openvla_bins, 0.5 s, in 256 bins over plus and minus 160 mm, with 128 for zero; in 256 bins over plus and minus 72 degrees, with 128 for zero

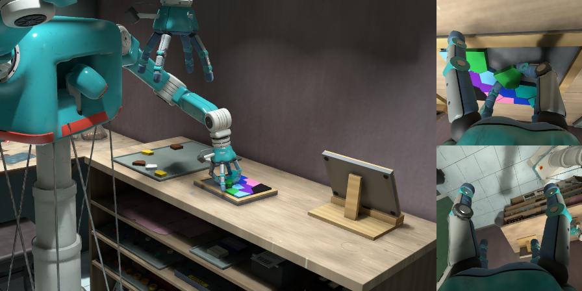R -85 -144 1084, -5 96 28, 36 -25 90, 126, tips 0 -73 123, 72 0 123, 0 72 123, -72 0 123. L 29 121 1865, 14 96 25, -98 9 19, 37, tips 0 25 123, 84 0 118, 0 -25 123, -84 0 118. Base. Camera 676, 5 -96 -28

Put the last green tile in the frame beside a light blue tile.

128 128 128 128 128 128 255 128 128 128 128 128 128 128 128 128 128 128 128 129 128 128 128 128 128 44 128 128 128 128 128 128 128 128 128 128 128 128 128 128 128
